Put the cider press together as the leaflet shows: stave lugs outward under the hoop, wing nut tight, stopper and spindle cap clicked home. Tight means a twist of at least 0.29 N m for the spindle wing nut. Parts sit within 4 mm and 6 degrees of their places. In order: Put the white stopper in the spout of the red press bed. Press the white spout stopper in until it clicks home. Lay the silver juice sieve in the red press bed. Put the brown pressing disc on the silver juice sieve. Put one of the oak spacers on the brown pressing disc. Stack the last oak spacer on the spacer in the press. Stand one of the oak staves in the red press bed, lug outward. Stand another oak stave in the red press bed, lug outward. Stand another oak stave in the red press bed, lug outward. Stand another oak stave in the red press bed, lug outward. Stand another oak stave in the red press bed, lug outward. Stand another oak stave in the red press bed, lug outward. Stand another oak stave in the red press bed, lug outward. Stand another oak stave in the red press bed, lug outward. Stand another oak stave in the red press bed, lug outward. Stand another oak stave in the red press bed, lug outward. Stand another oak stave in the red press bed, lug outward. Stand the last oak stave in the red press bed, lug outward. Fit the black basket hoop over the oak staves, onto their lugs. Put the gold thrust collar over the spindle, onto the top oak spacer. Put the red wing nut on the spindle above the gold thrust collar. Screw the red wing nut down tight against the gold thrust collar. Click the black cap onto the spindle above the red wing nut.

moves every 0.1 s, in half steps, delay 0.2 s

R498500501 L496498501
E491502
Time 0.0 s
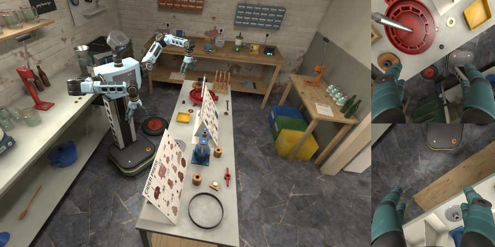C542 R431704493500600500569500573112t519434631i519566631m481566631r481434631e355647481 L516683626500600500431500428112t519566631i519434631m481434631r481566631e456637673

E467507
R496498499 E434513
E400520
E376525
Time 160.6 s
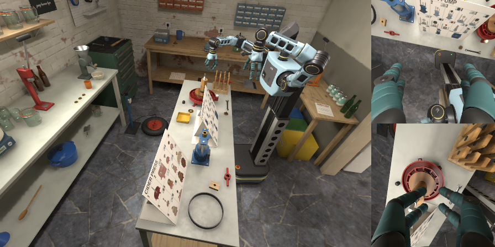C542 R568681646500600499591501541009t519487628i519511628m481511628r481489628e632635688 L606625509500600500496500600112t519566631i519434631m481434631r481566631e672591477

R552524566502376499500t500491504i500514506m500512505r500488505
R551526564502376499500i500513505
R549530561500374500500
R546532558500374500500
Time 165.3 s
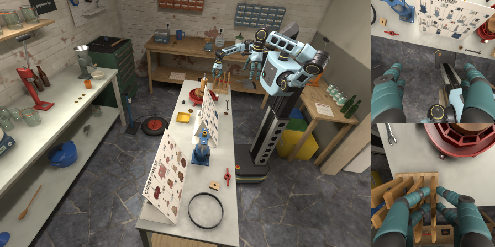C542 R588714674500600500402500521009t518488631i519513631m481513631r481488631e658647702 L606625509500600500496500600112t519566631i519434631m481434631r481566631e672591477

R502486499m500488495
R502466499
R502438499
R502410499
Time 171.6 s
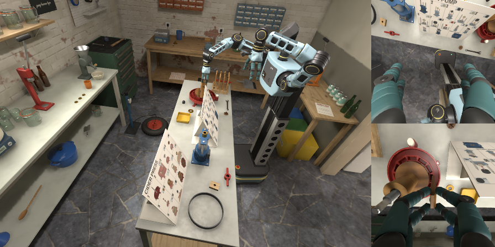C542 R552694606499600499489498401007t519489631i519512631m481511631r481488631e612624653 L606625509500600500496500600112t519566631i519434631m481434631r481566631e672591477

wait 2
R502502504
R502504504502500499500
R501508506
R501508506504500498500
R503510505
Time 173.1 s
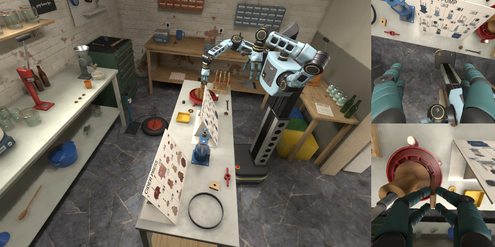C542 R551699607500600500489500401007t519489631i519512631m481511631r481488631e611627653 L606625509500600500496500600112t519566631i519434631m481434631r481566631e672591477

R503512501
R503512501
R503512501
R503512501
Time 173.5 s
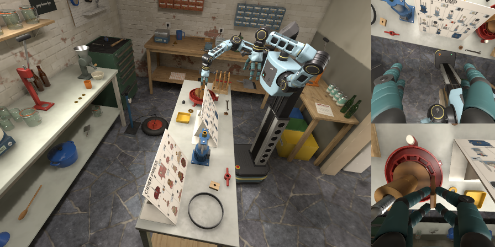C542 R551701607500600500489500401007t519489631i519512631m481511631r481488631e611628653 L606625509500600500496500600112t519566631i519434631m481434631r481566631e672591477

R504512503
R504512503
R503512501
R503510501
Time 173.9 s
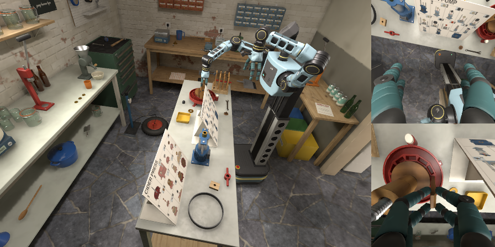C542 R551704607500600500489500401007t519489631i519512631m481511631r481488631e611629652 L606625509500600500496500600112t519566631i519434631m481434631r481566631e672591477

hold
hold
R503498501
hold
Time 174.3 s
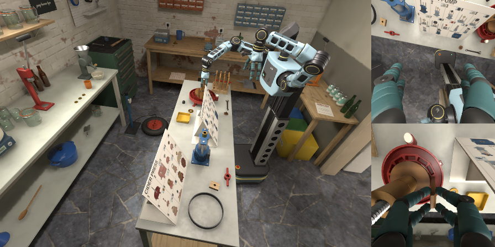C542 R551705607500600500489500401007t519489631i519512631m481511630r481488630e610630652 L606625509500600500496500600112t519566631i519434631m481434631r481566631e672591477

hold
Rt500507497i500487494m500489495
hold
hold
Rt500505498i500491496m500492497r500508497
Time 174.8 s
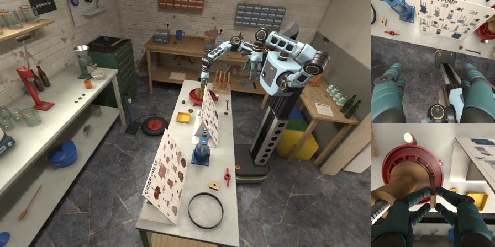C542 R551705607500600500489500401007t519489631i519512631m481511630r481488630e610630652 L606625509500600500496500600112t519566631i519434631m481434631r481566631e672591477

Rt500501499i500498499m500498499r500502499
Rt500498500i500502500m500502500r500498500
Rt500496500i500504500m500504500r500496500
Rt500494500i500505500m500506500r500494500
Rt500494500i500505500r500494500
Rt500497500i500503500r500497500
hold
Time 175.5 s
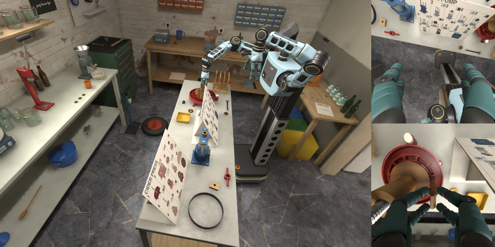C542 R551705607500600500489500401015t519485631i519515631m481515631r481484631e610630652 L606625509500600500496500600112t519566631i519434631m481434631r481566631e672591477

R503492501
R503472501
R503442501
R503406501
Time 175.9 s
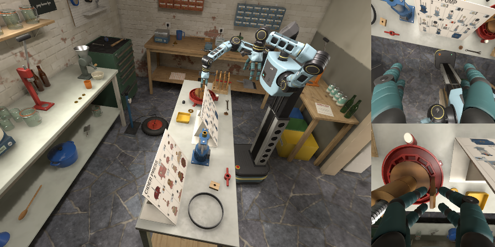C542 R551705607500600500489500401021t519482631i519518631m481518631r481481631e611629652 L606625509500600500496500600112t519566631i519434631m481434631r481566631e672591477

R505386506499494498500
R514394515499470498500
R523414529500442500500
R534440543502414499500
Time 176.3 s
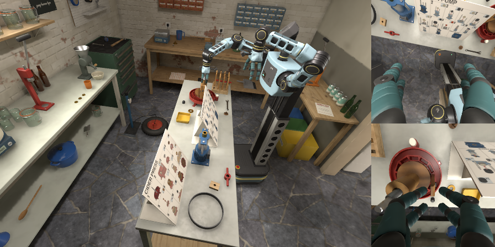C542 R551688608500600500492500400021t519482631i519518631m481518631r481481631e613622654 L606625509500600500496500600112t519566631i519434631m481434631r481566631e672591477

R542458555502394499500
R545472561501380497500
R548482563501376497500
R547488562501374497500e538506566
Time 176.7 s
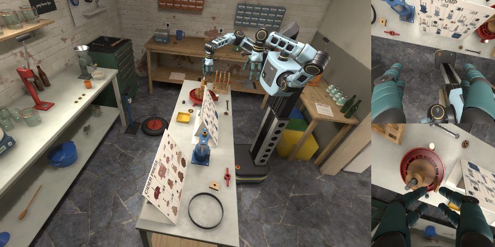C542 R556678614499600500535500406021t519482631i519518631m481518631r481481631e617619661 L606625509500600500496500600112t519566631i519434631m481434631r481566631e672591477

R547492562500374500500e539508563
R547494562500374500500
R549496561502374499500
R549498561502374499500
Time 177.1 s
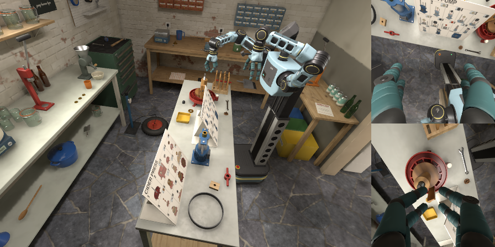C542 R564676625499600500590501457021t519482631i519518631m481518631r481481631e624620674 L606625509500600500496500600112t519566631i519434631m481434631r481566631e672591477

R549500561501374497500
R547500562501374497500
R547500562502376499500e546522545
R546500560502376499500e549520543
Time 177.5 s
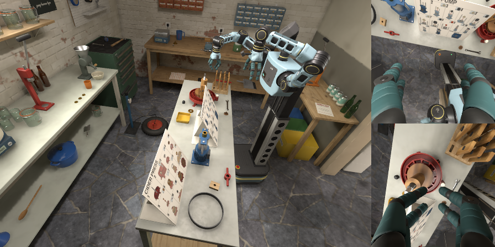C542 R572675635499600500595501532021t519482631i519518631m481518631r481481631e632625685 L606625509500600500496500600112t519566631i519434631m481434631r481566631e672591477

R548500559502376499500e550524540
R548502559502374499500e551528538
R548504559502374499500e552532535
R546508560499374498500e556534533
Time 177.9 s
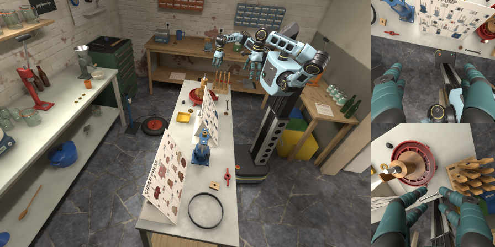C542 R580675646499600500545500589021t519482631i519518631m481518631r481481631e641629693 L606625509500600500496500600112t519566631i519434631m481434631r481566631e672591477

R546514560501374497500e557536530
R546524558501374497500e557534526
R548536559502376499500
R547554557500376500500
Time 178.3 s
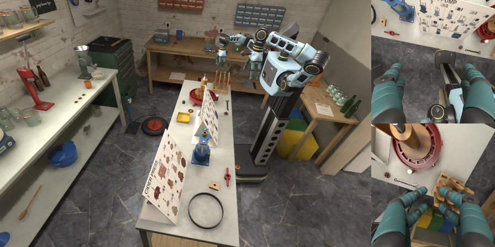C542 R588677657499600499470500595021t519482631i519518631m481518631r481481631e651635700 L606625509500600500496500600112t519566631i519434631m481434631r481566631e672591477

R544576554500384500500
R534606543502406499500
R525618528502436499500
R515604513502466499500
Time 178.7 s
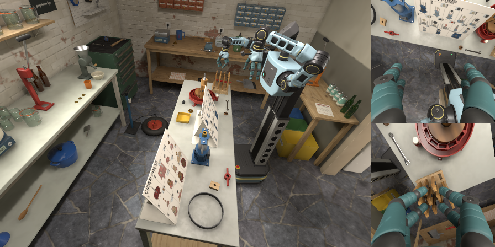C542 R596686667499600499413500549021t519482631i519518631m481518631r481481631e663643704 L606625509500600500496500600112t519566631i519434631m481434631r481566631e672591477

R508574503
R504540500
hold
hold
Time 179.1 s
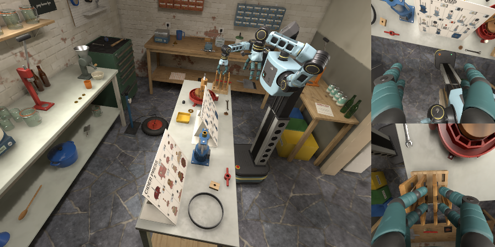C542 R599706671500600500402500521021t519482631i519518631m481518631r481481631e668647704 L606625509500600500496500600112t519566631i519434631m481434631r481566631e672591477

hold
hold
hold
hold
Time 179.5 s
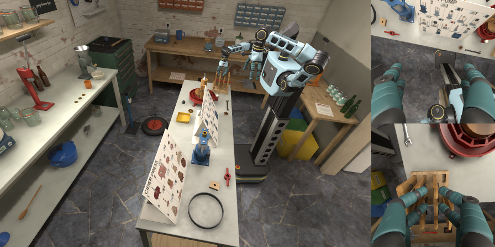C542 R599707671500600500402500521021t519482631i519518631m481518631r481481631e669647704 L606625509500600500496500600112t519566631i519434631m481434631r481566631e672591477

hold
hold
R500498496
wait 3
R497514499
R493530499
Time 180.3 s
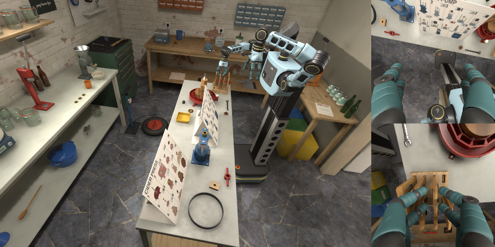C542 R599707671500600500402500522021t519482631i519518631m481518631r481481631e668647704 L606625509500600500496500600112t519566631i519434631m481434631r481566631e672591477

R494540501
R497540499
R502526499498500501500
R504512498
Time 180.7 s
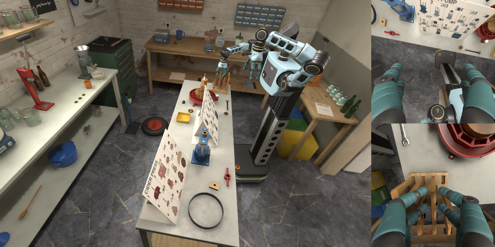C542 R598711671500600500402500521021t519482631i519518631m481518631r481481631e666647704 L606625509500600500496500600112t519566631i519434631m481434631r481566631e672591477

hold
hold
hold
Rt500504500i500495500m500496500r500504500
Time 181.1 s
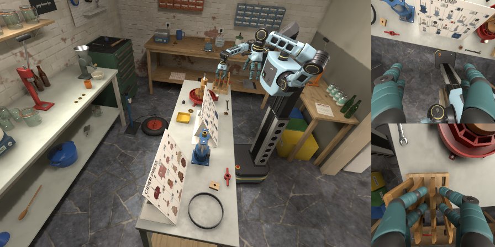C542 R598714671500600499402500521021t519482631i519518631m481518631r481481631e666647704 L606625509500600500496500600112t519566631i519434631m481434631r481566631e672591477

hold
Rt500504500m500496500r500504500
Rt500504500i500495500m500496500r500504500
Rt500504500i500495500m500496500r500504500
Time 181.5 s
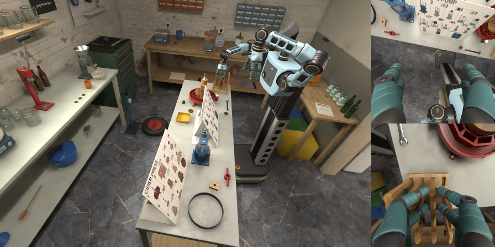C542 R598714671500600499402500521013t519486631i519514631m481515631r481485631e666647704 L606625509500600500496500600112t519566631i519434631m481434631r481566631e672591477

Rt500504500m500496500r500504500
Rt499500500m500501500r500499500
Rt499502499i500495498m500495498r500504498
Rt500505497i500491496m500490496r500510496
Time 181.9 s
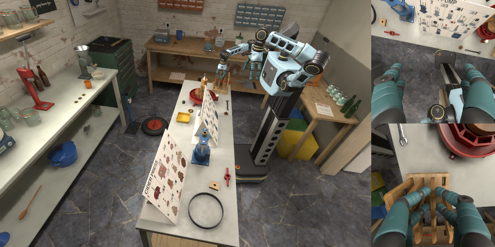C542 R598714671500600499402500521006t519489631i519511631m481513631r481487631e666647704 L606625509500600500496500600112t519566631i519434631m481434631r481566631e672591477

Rt500508496i500489494m500486494r500513494
R502496499t500507497i500491496r500513495
R502478499i500492496m500488495r500512495
R501456497500504500500i500493497m500489495
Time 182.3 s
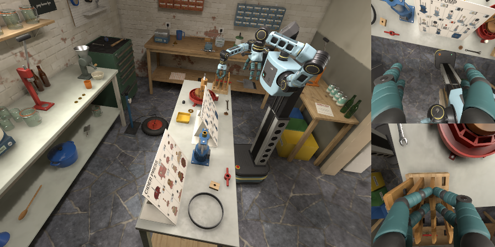C542 R598714671500600499402500521000t519493629i519506629m481511630r481488630e666647704 L606625509500600500496500600112t519566631i519434631m481434631r481566631e672591477

R496436487500522500500
R491428473500548500500
R483432455500578500500
R477440442500600500500
